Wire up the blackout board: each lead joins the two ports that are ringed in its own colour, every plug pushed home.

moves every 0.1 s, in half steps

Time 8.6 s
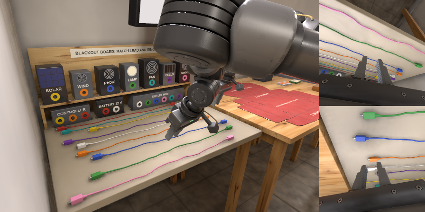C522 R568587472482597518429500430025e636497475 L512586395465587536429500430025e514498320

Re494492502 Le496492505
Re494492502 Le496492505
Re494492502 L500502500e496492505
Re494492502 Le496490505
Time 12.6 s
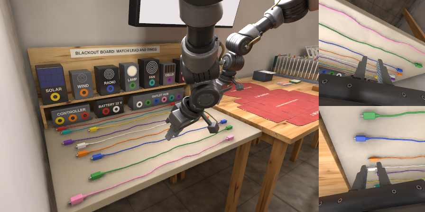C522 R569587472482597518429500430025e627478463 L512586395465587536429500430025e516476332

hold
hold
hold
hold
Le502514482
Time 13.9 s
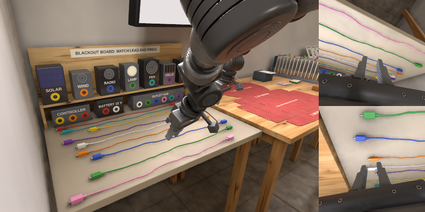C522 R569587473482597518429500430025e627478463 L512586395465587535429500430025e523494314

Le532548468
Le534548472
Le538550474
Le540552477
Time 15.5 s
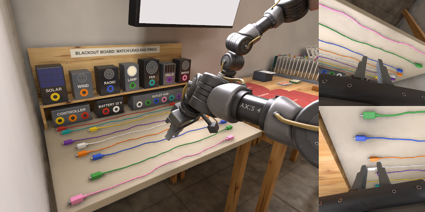C522 R568587473482597518429500430025e627478463 L512586395465587536429501430025e564533308

Le546522521
hold
hold
hold
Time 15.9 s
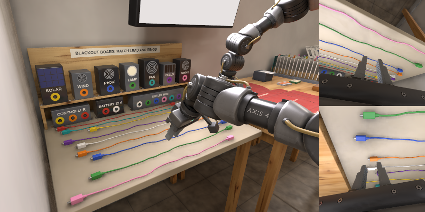C522 R568587473482597518429500430025e627478463 L512586395465587536429500430025e570536311

hold
Re512516506
Re522532511
Re527540511
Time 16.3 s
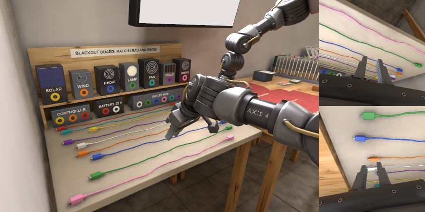C522 R568587472482597518429500430025e629481464 L512586395465587536429500430025e570536310

Re526540506
R500500500e527540503
Re527542501
Re525542497
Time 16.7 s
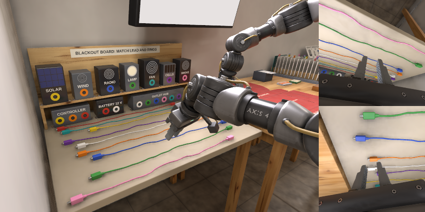C522 R568587472482597518429500430025e635489465 L512586395465587536429500430025e570536310

R500500500e524540496
Re524540493 L500500500
Re525542490
Re525542487
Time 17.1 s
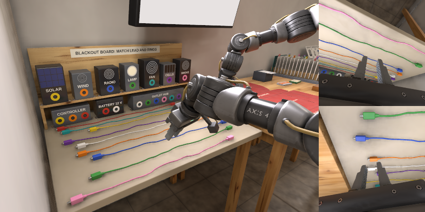C522 R568587472482597518429500430025e640497463 L512586395465587536429500430025e570536310

Re524542486
Re525542483
Re524544478
Re523544474
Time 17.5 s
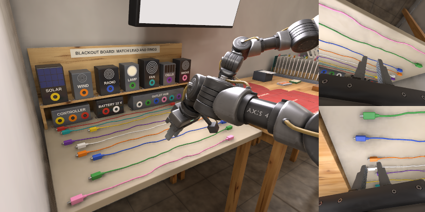C522 R568587473482597518429500430025e644506460 L512586395465587536429500430025e570536310

Re522544472
Re522542468
Re520540466
Re518538463
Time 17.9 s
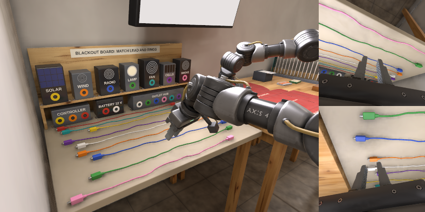C522 R568587473482597518429500430025e648514454 L512586395465587536429500430025e570536310

Re517536461
Re516534460
Re511528463
hold
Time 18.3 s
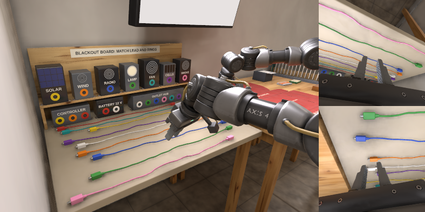C522 R569587472482597518428500430025e651521446 L512586395465587536429500430025e570536310

hold
hold
R523502494504504502500 L529502514495494493508
R547502487508510504509 L559502529491488487500
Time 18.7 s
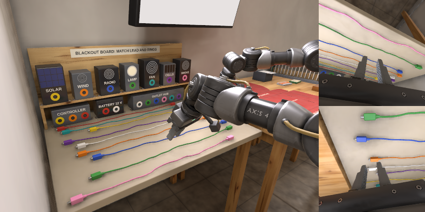C522 R571587472482596520427500431025e653523445 L515586396467588533431501428030e571536312

R572502482512516506500 L585502546489482484500
R587496481514518510500 L596502550488478486500
R594494481516520509500 L600506553490478492500
R593492479517520507500 L597510552492478496500
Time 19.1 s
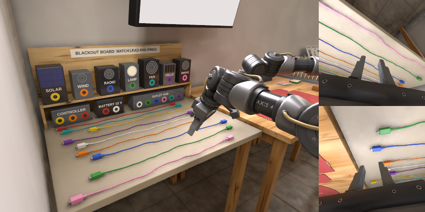C522 R588586468479592532419502442034e673532444 L534587406470593522442500418033e577538321

R593490479516520506500 L594512554494476499500
R592488482515520504500 L593512557498476504500
R596484487511518502500 L593514560500476507500
R596484487506518501500 L591518558502476510500
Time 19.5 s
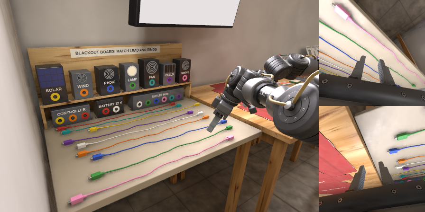C522 R607583464482588544412505453034e692532451 L553590418463592514458497409033e571535331

R595484483497516499500 L591520558505474514500
R594484481492516498500 L588524556506472515500
R586486480487514495500 L581524553509474516500
R575490482484510491500 L568520545510478515500
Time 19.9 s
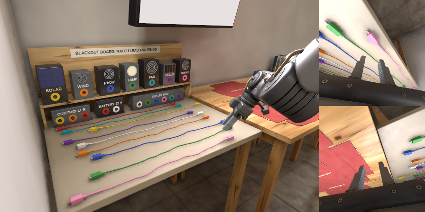C522 R626580460488591539407504462034e709534447 L570595430451586511476498403033e573531350

R547494487488506494500 L539512529507488510500
R518498495 L514504510
hold
hold
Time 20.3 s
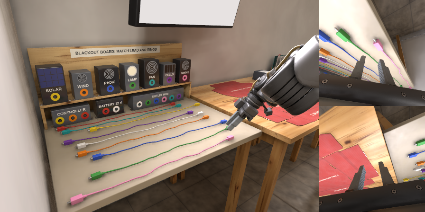C522 R630579459490593536407504464034e713536439 L573596432448585511480500402033e576529356

hold
B500500503
B500500513
B500500527
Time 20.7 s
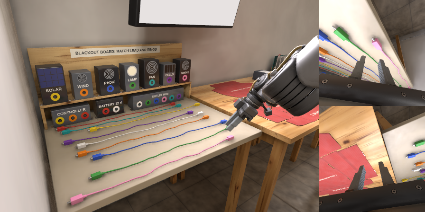C522 R629579459490593536407504463034e712536440 L573596431448585510481500402033e576529355

L496502498 B500500542
R496500498 L496502498500498500500 B500500553
R496500498 L498500497 B500500564
B500500570
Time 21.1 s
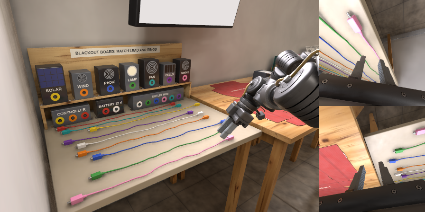C522 R610579451484593533415504447034e698536446 L560596414447585500499500400033e576529342

B500500576
L499500498 B500500578
B500500575
B500500572
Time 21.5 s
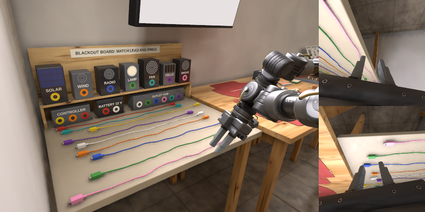C522 R589579437477593529429504430034e676536451 L548596389448585489521500402033e580529323

B500500566
B500500555
L500500502 B500500545
B500500531
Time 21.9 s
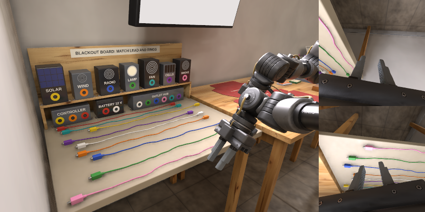C522 R577579424473593525441504420034e658536451 L543596370450585481536500407033e586529309

R500500502 B500500517
R502500504 L502498504
B502500500
hold
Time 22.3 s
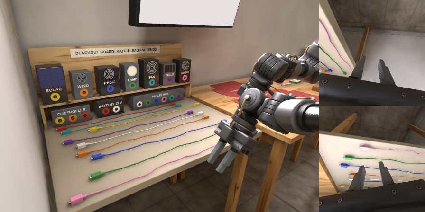C522 R575579423472593525442504419034e655536451 L543596368451585480537500407033e587529307

hold
B501500500
hold
B503500500
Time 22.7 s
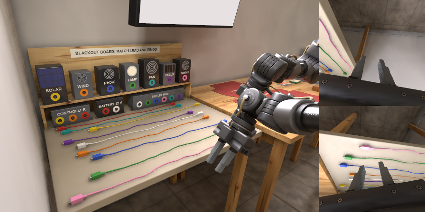C522 R575579423472593525442504419034e655536452 L542596369451585480537500407033e587529307

B504500500
B505500500
B505500500
B506500500
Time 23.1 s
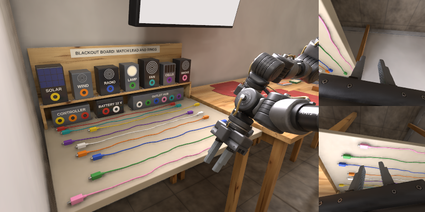C522 R573579423472593525442504419034e653536452 L540596369451585480537500407033e585529307

B507500500
L500500500 B508500500
B509500500
B510500500
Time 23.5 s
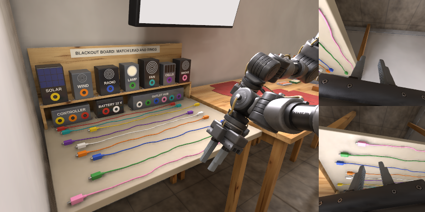C522 R570579424472593525442504419034e650536453 L538596370451585480537500407033e582529308

B510500500
B510500500
B510500500
B511500500
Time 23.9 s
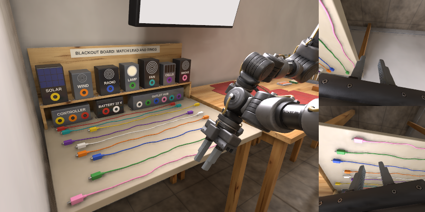C522 R565579425472593525442504419034e646536454 L533596371451585480537500407033e577529309

B511500500
B511500500
B511500500
B511500500
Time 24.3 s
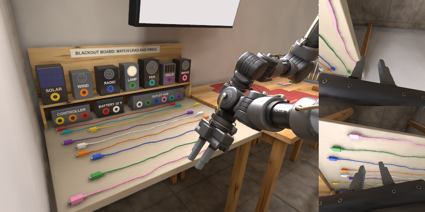C522 R560579426472593525442504419034e641536455 L528596372451585480537500407033e573529310

B511500500
B511500500
B511500499
B510500499
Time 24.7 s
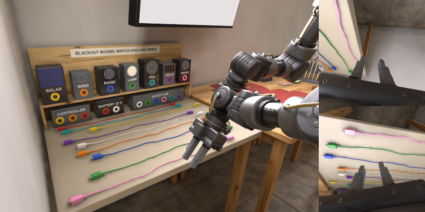C522 R556579427472593525442504419034e637536456 L524596373451585480537500407033e568529311

B509500500
B509500500
B509500500
B508500500
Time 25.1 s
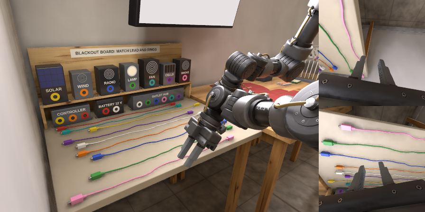C522 R553579428472593525442504419034e633536456 L521596374451585480537500407033e564529312

B507500500
B506500500
B506500500
B505500500
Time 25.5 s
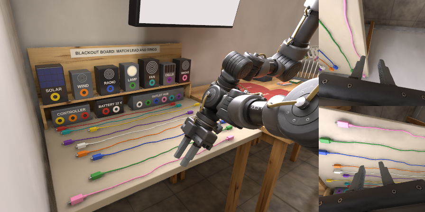C522 R550579428472593525442504419034e630536457 L518596374451585480537500407033e562529313

B504500500
hold
B502500500
hold
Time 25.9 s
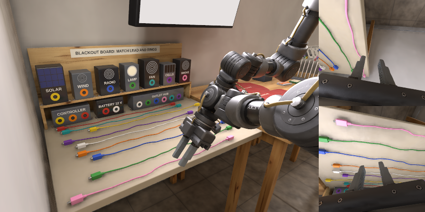C522 R549579429472593525442504419034e629536457 L517596374451585480537500407033e561529313

hold
hold
hold
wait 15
B500500503
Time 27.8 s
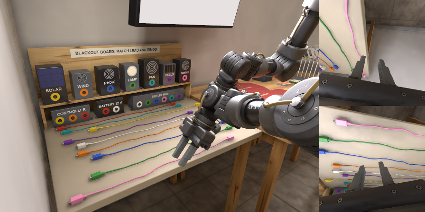C522 R549579429472593525442504419034e629536457 L516596375451585480537500407033e560529313

hold
hold
hold
hold
hold
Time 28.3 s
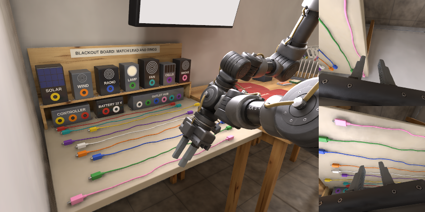C522 R549579428472593525442504418034e628536457 L516596374451585480538500407033e561529312

hold
hold
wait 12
B494500500
B480500500
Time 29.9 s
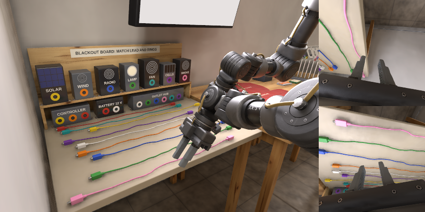C522 R549579428472593525442504418034e629536457 L517596374451585480538499407033e561529312

B464500500
B455500501
B453500501
B460500501
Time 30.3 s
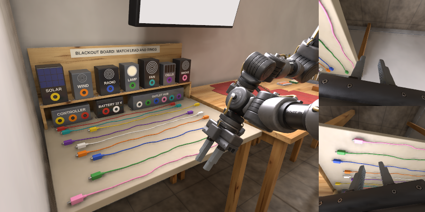C522 R569579424472593525442504418034e645536453 L537595369450584480538500407033e578529309

B475500500
B492500503
B500500513
B502500529
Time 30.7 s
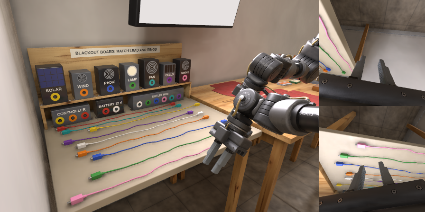C522 R570580421471593524444504417034e650536452 L539596366451585478540499408033e585529306

L500500496 B501500546
R504496494 B500500558
B499500568
L500500498 B500500572
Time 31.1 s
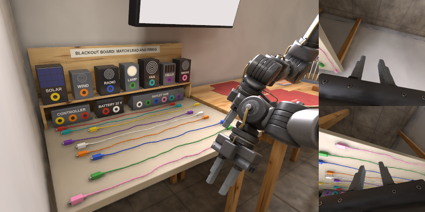C522 R559579404468593518460504409034e634536449 L539596344456585470555500417033e593529295

R498502500 B500500573
B500500568
B500500561
B500500549
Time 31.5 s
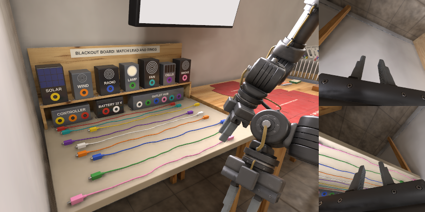C522 R551579385465593513476504403034e615536442 L541596323462585463569500428033e605529282

B500500534
R498500504 L498500504 B500500518
B502500503
R500500504 L498500504 B508500491
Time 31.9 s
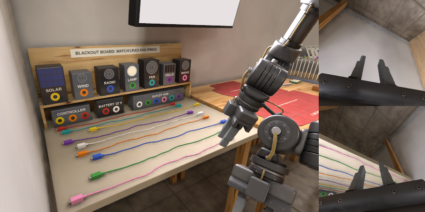C522 R549579378464593510482504402034e609536438 L543596316464585461573500432033e610529279

B517500481
B526499473
L494502500 B534499465
L495502502 B542498458
